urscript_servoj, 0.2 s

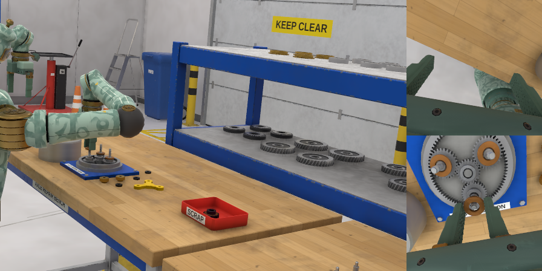R joints 112 37 -77 113 -126 130 45, 471 -139 89, -1 0 -100, -24 -97 0, 29. L joints 147 56 -107 94 164 -135 88, 510 338 198, 0 1 -100, 0 -100 -1, 110. Torso joints 176. Base. Camera -782 -1636 537, 76 62 -19, 64 -76 9
servoj([1.9566, 0.6469, -1.3370, 1.9757, -2.1915, 2.2676, 0.7852]) # right
rq_move(189) # right
servoj([2.5715, 0.9724, -1.8615, 1.6354, 2.8609, -2.3567, 1.5423]) # left
rq_move(0) # left
set_torso([0.176])
set_base([0.000, 0.000, 0.0000])

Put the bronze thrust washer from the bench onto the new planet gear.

servoj([1.9174, 0.6512, -1.3440, 1.9945, -2.2110, 2.2370, 0.8092]) # right
rq_move(254) # right
set_base([0.000, 0.000, -0.0003])
